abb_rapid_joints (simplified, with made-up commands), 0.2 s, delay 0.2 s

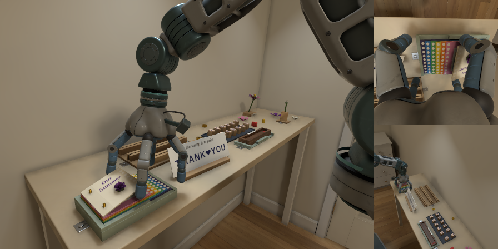R joints -15 15 27 102 -11 48 -25, 623 88 855, 3 13 -99, 84 54 10, 142, tips 0 -81 158, 80 0 158, 0 80 157, -80 0 157. Torso joints 540. Base. Camera 330 420 1106, 48 -83 -29, -86 -51 4
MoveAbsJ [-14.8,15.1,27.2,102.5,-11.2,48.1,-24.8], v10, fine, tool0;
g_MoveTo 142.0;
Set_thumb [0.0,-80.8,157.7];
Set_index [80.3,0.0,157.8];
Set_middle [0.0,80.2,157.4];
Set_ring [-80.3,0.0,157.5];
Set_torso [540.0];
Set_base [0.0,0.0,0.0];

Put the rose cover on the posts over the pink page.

MoveAbsJ [-16.4,13.0,28.3,101.1,-3.5,49.6,-26.9], v50, fine, tool0;
g_MoveTo 139.9;
Set_thumb [0.0,-83.8,157.7];
Set_index [78.7,0.0,158.0];
Set_middle [0.0,79.6,158.3];
Set_ring [-83.4,0.0,157.4];
